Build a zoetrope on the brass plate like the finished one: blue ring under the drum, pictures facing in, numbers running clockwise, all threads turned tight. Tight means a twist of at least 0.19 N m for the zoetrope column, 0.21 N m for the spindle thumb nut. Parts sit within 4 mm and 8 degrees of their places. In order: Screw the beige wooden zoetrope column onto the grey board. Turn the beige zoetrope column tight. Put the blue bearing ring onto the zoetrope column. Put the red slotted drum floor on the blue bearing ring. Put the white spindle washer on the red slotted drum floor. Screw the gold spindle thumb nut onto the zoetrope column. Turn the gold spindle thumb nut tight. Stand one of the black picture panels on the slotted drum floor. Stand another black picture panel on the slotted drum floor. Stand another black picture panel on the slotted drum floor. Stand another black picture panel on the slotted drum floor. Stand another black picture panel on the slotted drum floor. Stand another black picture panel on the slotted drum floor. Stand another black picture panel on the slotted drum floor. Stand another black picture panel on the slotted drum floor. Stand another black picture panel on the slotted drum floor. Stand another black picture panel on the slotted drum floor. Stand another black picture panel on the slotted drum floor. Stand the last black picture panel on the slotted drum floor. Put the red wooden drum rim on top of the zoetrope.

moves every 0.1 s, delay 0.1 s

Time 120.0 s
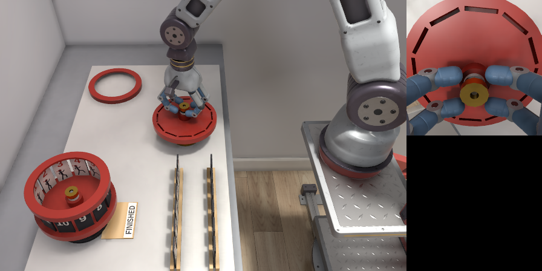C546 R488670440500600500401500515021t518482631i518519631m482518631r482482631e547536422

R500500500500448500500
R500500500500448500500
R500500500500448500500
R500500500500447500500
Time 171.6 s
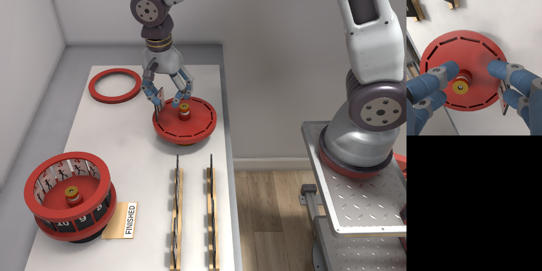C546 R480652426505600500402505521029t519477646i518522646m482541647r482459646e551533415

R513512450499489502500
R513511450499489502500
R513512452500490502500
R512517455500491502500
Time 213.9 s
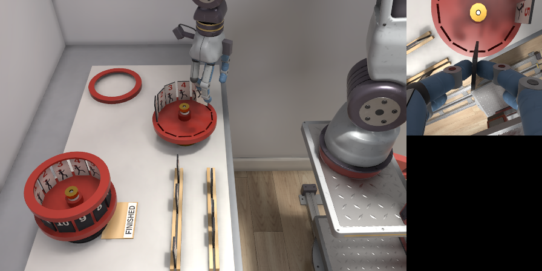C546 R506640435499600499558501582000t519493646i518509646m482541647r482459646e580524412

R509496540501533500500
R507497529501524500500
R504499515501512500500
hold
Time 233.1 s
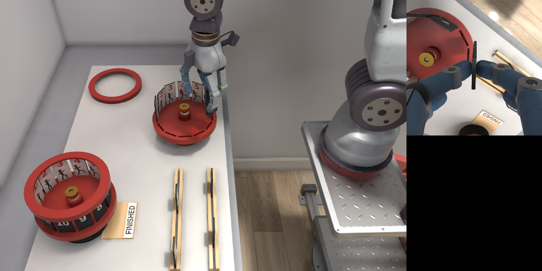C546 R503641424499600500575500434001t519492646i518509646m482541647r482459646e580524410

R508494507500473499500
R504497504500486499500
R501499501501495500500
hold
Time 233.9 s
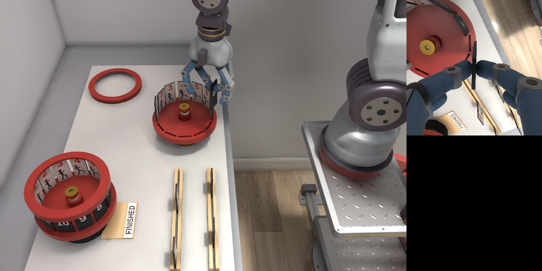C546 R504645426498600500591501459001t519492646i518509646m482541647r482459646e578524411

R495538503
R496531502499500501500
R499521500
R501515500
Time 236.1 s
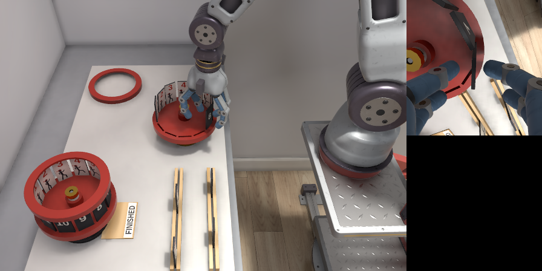C546 R503662427497600499592502460026t519477647i518519646m482541647r482459646e564528414

R500498500
R500486500
R500474499501504500500
R502474491501522499500
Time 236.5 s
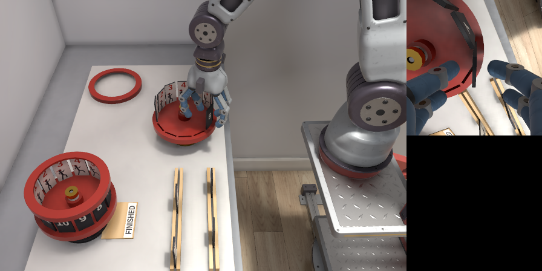C546 R503658427497600499591502459029t519477647i518522646m482541647r482459646e569526413

R503482483500540499500
R504493479500550500500
R505501478500553500500
R505504478499553499500
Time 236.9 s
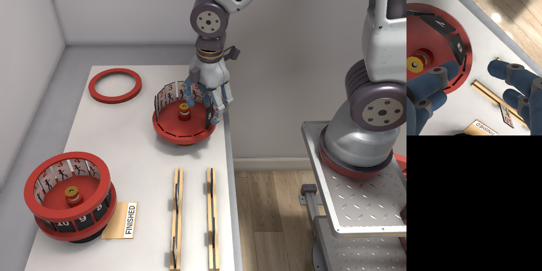C546 R504652420498600501553502415029t519477647i518522646m482541647r482459646e574525410

R505504478499553499500
R504505478499553500500
R504504478499554500500
R505504478499554500500
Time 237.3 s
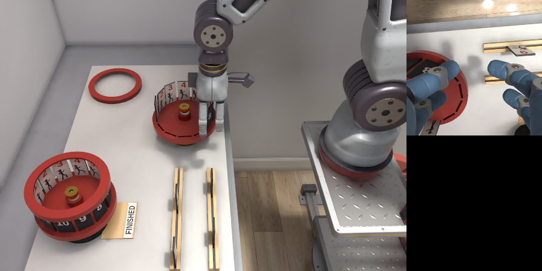C546 R506654410499600501477501403029t519477647i518522646m482541647r482459646e574525408

R505505478500553500500
R504507478500553500500
R504509479499553501500
R505517480499550501500
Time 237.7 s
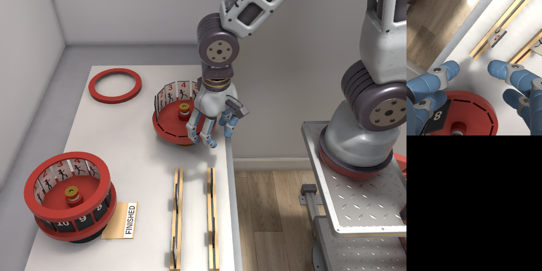C546 R508656400500600501415500448029t519477647i518522646m482541647r482459646e573525405

R504525482499544501500
R502528489499527500500
R501525496500510500500
R500516500500502500500
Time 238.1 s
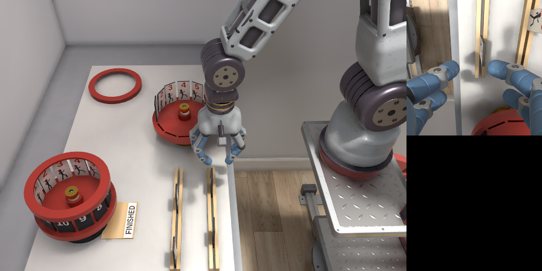C546 R509666394500600500400500497029t519477647i518522646m482541647r482459646e563528402

hold
hold
hold
R493509499
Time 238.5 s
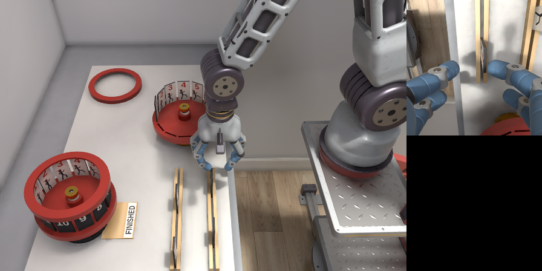C546 R510669394500600500400500498029t519477647i518522646m482541647r482459646e562528402

R488518499
R490522499
R496519500
R499513500
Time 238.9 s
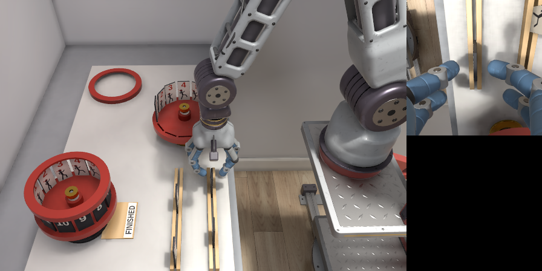C546 R506676394500600500400500498029t519477647i518522646m482541647r482459646e552533401

hold
hold
R500500500
Rt500506500i500497501
Rt500504501
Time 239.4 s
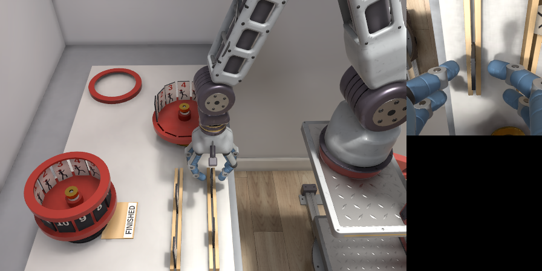C546 R506679394500600500400500498029t519477647i518522646m482541647r482459646e551533401

Rt500505501
Rt500506500i500497501
Rt500507499i500496500
Rt500508499i500496500
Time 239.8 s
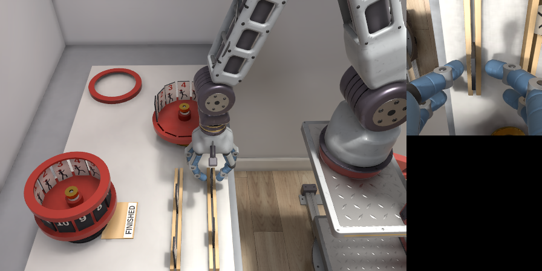C546 R506679394500600500400500498019t519484647i518519648m482541647r482459646e551533401

Rt500508499i500495499
Ri500495499
Ri500495499
Ri500495499
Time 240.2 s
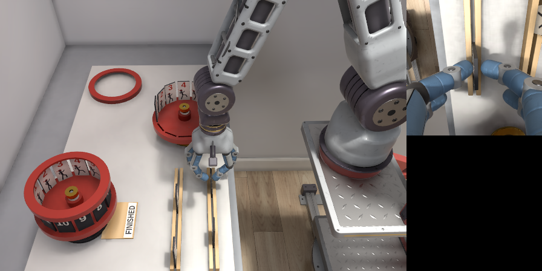C546 R506679394500600500400500498004t519493646i518514647m482541647r482459646e551533401

Ri500495499
Rt499501499
Ri500496499
R500498500t499502498i500496499
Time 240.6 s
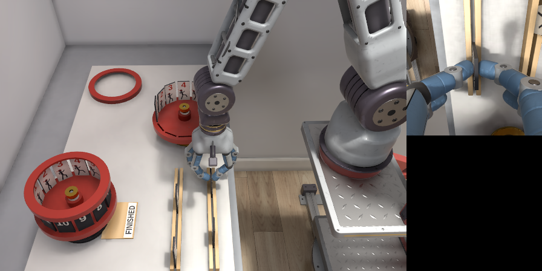C546 R506679394500600500400500498002t518493646i518511646m482541647r482459646e551533401

R500488500i500496499
R500475501500498500500i500495499
R499463504500490500500t500503499
R496456508500480500500
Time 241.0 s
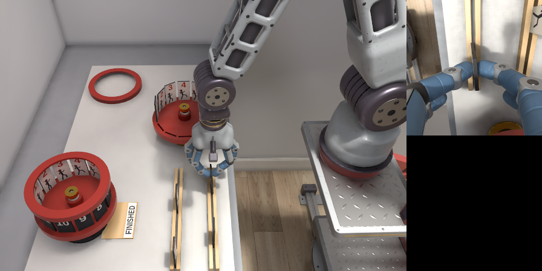C546 R506671394499600500400499495001t518493645i518510647m482541647r482459646e560529402

R494457513500467500500
R493464517500457499500
R492472519500453499500
R492478519500452500500
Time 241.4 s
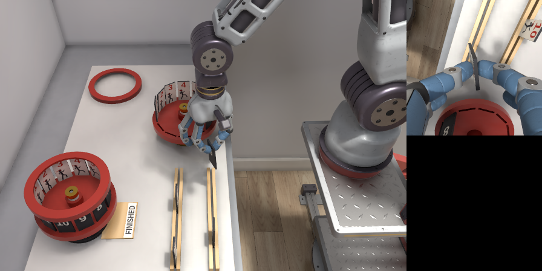C546 R503654400500600500416499445001t518493646i518510647m482541647r482459646e572525406

R492482519500452500500
R492485520501451500500
R492486520501451500500
R492486519500452500500
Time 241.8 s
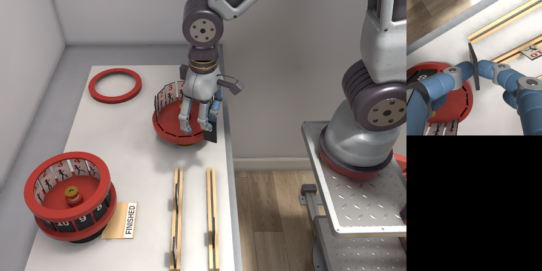C546 R500646409500600500473500404001t518493646i518510647m482541647r482459646e574525408

R492486518500453500500
R492486518500454500500
R494489514500463500500
R496493510500474500500
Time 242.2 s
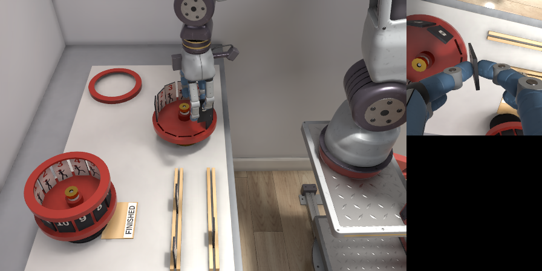C546 R497640417500600499540499408001t518493646i518510647m482541647r482459646e575525410

R498497505501486500500
R499499502
hold
hold
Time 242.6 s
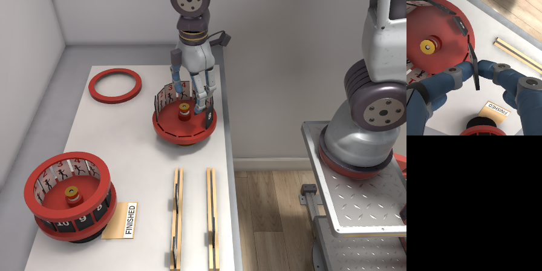C546 R496639419500600500555500417001t518493646i518510647m482541647r482459646e575525410

R498507505495504497500
R495516510491507494500
R495528510493505495500
R497534505
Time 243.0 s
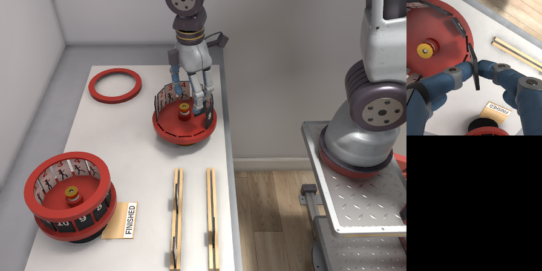C546 R495643421505600492550491414001t518493646i518510647m482541647r482459646e566527413

R499534502
R499528501
R500520500
R500514500
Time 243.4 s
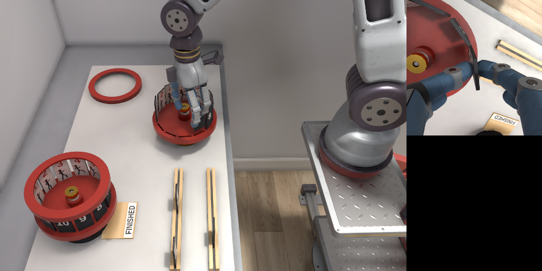C546 R494657422506599491549489414001t518493646i518510647m482541647r482459646e557530415

R500510500
R500510500
R500506500
R500502500
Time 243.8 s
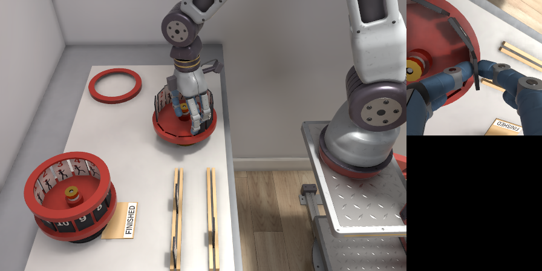C546 R494662422506599491549489414001t518493646i518510647m482541647r482459646e555531415

hold
hold
Rt500496499i500503500
hold
Rt500496499
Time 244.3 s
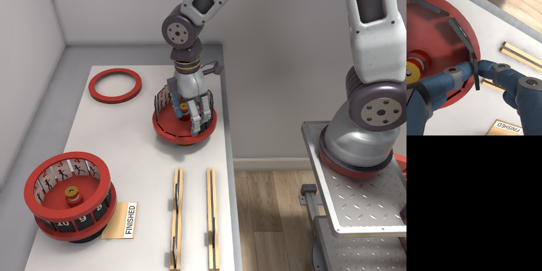C546 R494662422505599491549490414003t518491645i518510647m482541647r482459646e555531415

Rt500495499i500503499
Rt500493501i500503499
Rt500491502
Rt500492502i500504500
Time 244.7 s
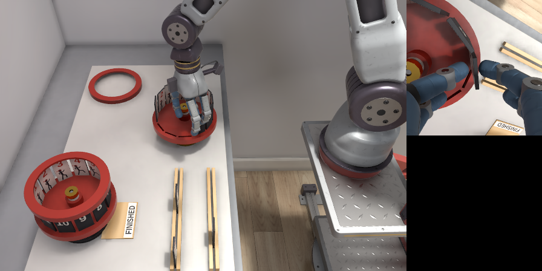C546 R494662422505599491549490414013t518484645i518514646m482541647r482459646e555531415

Ri500504500
Ri500505500
Ri500505500
Ri500505501
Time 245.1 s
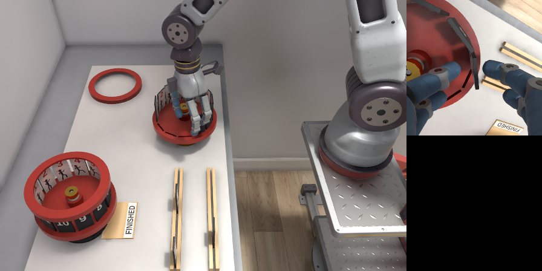C546 R494662422505599491549490414024t518478646i518518646m482541647r482459646e555531415

hold
hold
hold
R500488500i500501500
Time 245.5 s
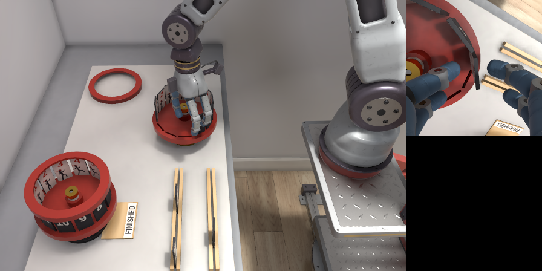C546 R494662422505599491549490414028t518478646i518522647m482541647r482459646e555531415

R500476498500503500500
R499475489501517500500
R497483479502532500500
R496493472502542500500
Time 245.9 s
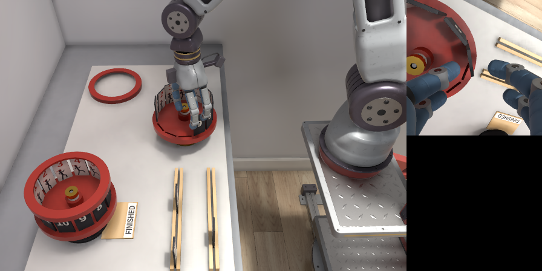C546 R494653419504600491534490406029t518478646i518523647m482541647r482459646e562528412

R496502468502547500500
R496508467502548500500
R496508468503548500500
R495508468502549499500
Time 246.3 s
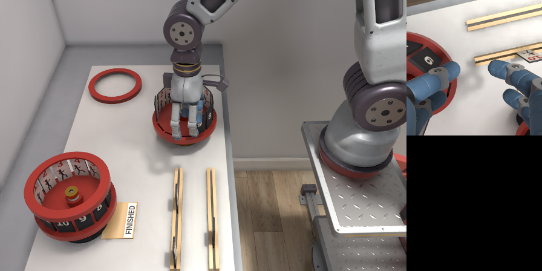C546 R492654405498600494467494406029t518478646i518523647m482541647r482459646e562528407

R496508468502549499500
R496508468501549499500
R495509468501548499500
R495515469501546498500
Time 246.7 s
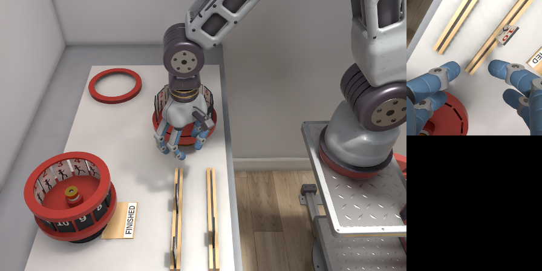C546 R490658392498600499413497451029t518478646i518523647m482541647r482459646e558530401

R496522473500541498500
R498524484500526499500
R499522494500510500500
R500513499
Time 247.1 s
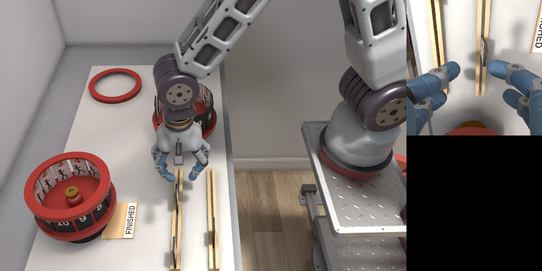C546 R489667382500600500400500497029t518478646i518523647m482541647r482459646e549534396

hold
hold
R500500501
hold
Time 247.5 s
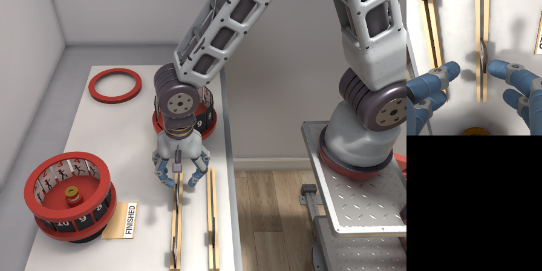C546 R489669382499600500400500498029t518478646i518523647m482541647r482459646e548534396

hold
R493509500
R488518499
R490523499
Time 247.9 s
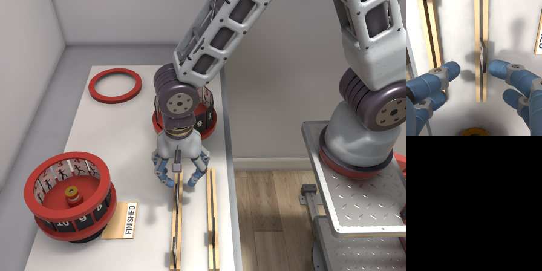C546 R487672382500600500400500498029t518478646i518523647m482541647r482459646e544537396

R497520500
R499513500
R500504500
hold
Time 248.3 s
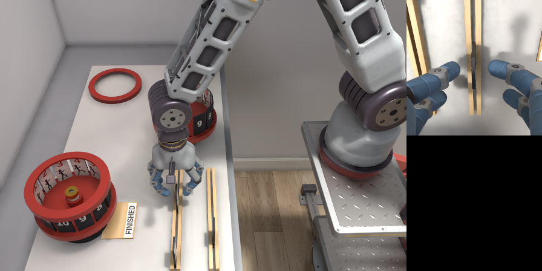C546 R485678382500600500400500498029t518478646i518523647m482541647r482459646e540540395

hold
Rt500504501i500497501
hold
Rt500504501
Rt501506500i500496500
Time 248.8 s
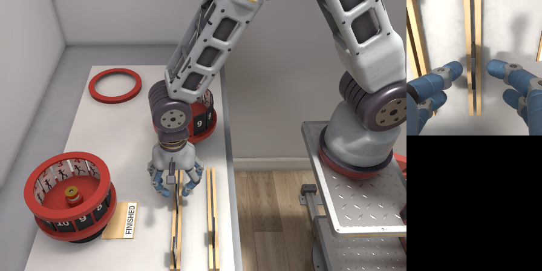C546 R485678382499600500400499498023t518482647i518521648m482541647r482459646e540540395

Rt501507500i500495500
Rt500507499
Rt500508498i500495499
Ri500495499
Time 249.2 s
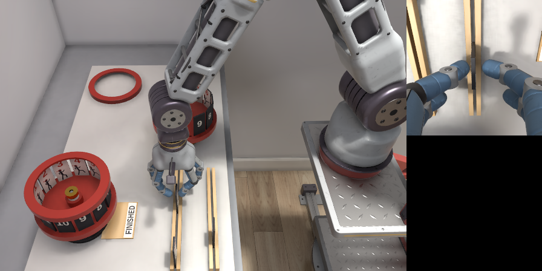C546 R485678382499600500400499498010t518490647i518516648m482541647r482459646e540540395

Rt500504499i500495499
Ri500495499
Ri500495499
Ri500495499
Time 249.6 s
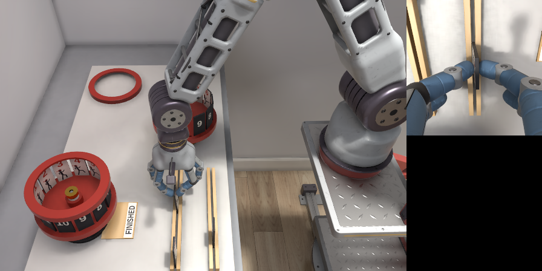C546 R485678382499600500400499498002t518493646i518511647m482541647r482459646e540540395

R500498500t500502500i500495498
R500486500i500494498
R500471502500498500500i500493497
R500458509500488500500t500503499
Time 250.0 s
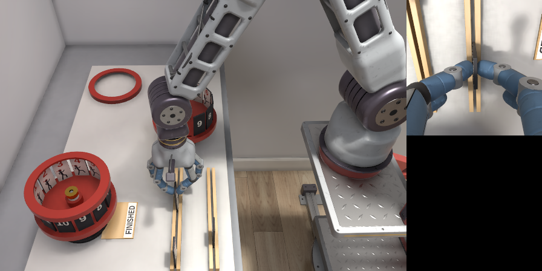C546 R485672382499600500400499496001t518493647i518510646m482541647r482459646e544537396

R499453517500477500500
R499457527500464500500
R499465535500455499500
R499472539500450499500
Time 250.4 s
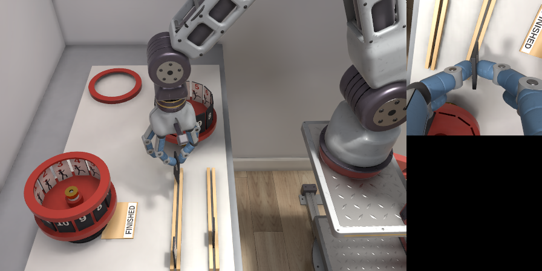C546 R485654393499600500414499450001t518493647i518509646m482541647r482459646e556530403

R499475539500448500500
R499476538501448500500
R499476538501449500500
R499480533500456500500
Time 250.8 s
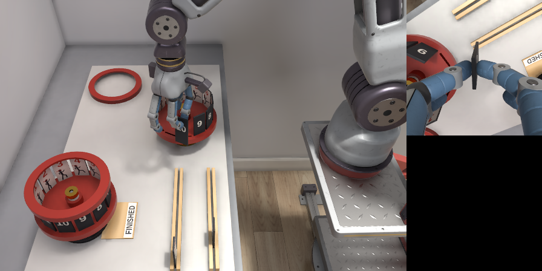C546 R485643410500600500473499404001t518493647i518509646m482541647r482459646e563528408

R500484525500466500500
R500491514501480500500
R500497506501492500500
hold
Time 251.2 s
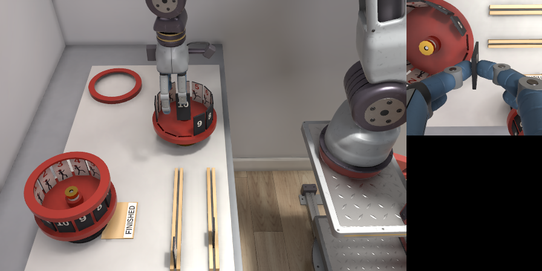C546 R484639417499600500505500400001t518493647i518509646m482541647r482459646e565527410

R500500500
hold
R500510501503500500500
R500524503506499500500
R500534506506499500500
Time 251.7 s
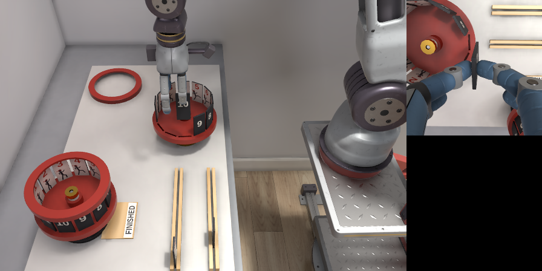C546 R484642418500600503506503400001t518493647i518509646m482541647r482459646e562528410

R500538508
R500534506
R500525502
R500517500500500501500
